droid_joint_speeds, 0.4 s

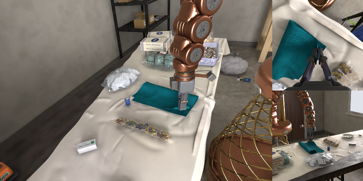R joints -38 13 8 29 -27 10 21, 427 253 34, 0 0 -100, -53 85 0, 3. Torso joints 532. Camera 327 738 457, 43 -70 -57, -88 -46 -10

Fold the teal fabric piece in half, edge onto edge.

[0.00, 0.00, -0.02, 0.01, 0.02, -0.02, 0.03, 0.95, 0.000]
